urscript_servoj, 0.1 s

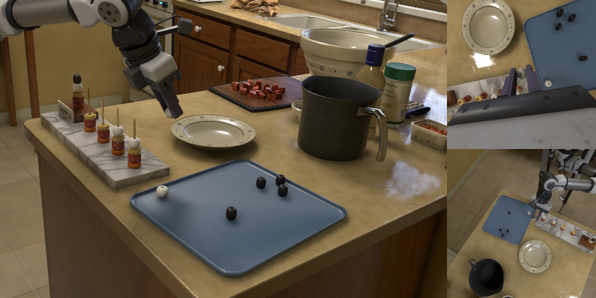R joints -61 105 65 120 87 87 -56, 710 -30 142, 47 -6 -88, -13 -99 0, 20. Torso joints 565. Camera 142 -720 466, 66 63 -41, 71 -70 7
servoj([-1.0721, 1.8377, 1.1341, 2.1002, 1.5210, 1.5196, -0.9772])
rq_move(209)
set_torso([0.565])

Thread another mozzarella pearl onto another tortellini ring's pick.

servoj([-1.2045, 1.7835, 1.0686, 2.1272, 1.4899, 1.5530, -0.8669])
rq_move(214)
